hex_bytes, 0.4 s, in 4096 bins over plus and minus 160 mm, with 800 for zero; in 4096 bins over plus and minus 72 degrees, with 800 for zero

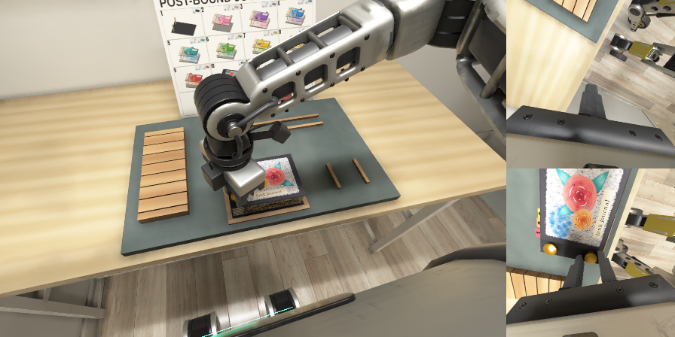R -34 385 215, 0 100 0, 62 0 -79, 27. L -324 247 87, 0 100 0, 46 0 -89, 0. Base. Head -15 54. Camera 1247, 0 81 58, 100 0 0

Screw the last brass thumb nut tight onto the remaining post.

7FC7FD7F7803802269C1C800800800800800800FFF800800800800800
